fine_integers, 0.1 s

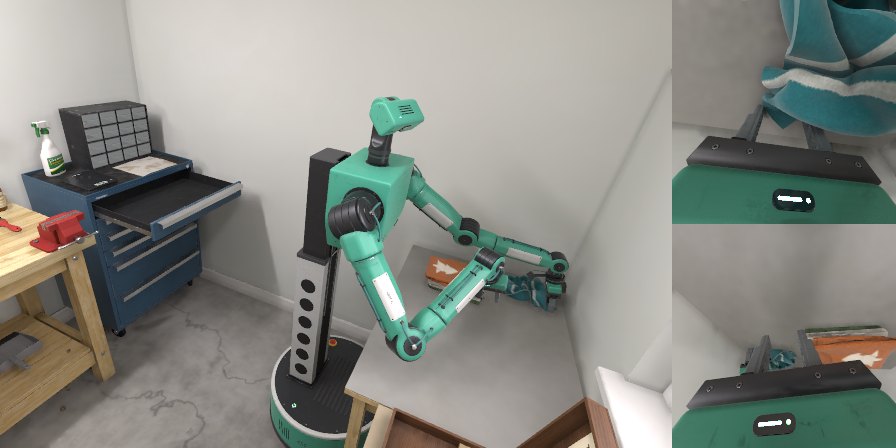R 530 48 970, 24 39 -89, -97 12 -22, 40. L 811 370 817, 21 0 -98, 0 100 0, 58. Base. Camera 356 -1122 1740, -31 83 -47, 91 40 10
52994,4804,96992,-18234,19598,1661,3970,81119,37037,81660,37,29266,32,5818,0,0,0

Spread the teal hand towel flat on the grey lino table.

53023,4806,96982,-18235,19601,1664,3970,81101,37007,81197,43,29277,2,4818,4,-1,-1
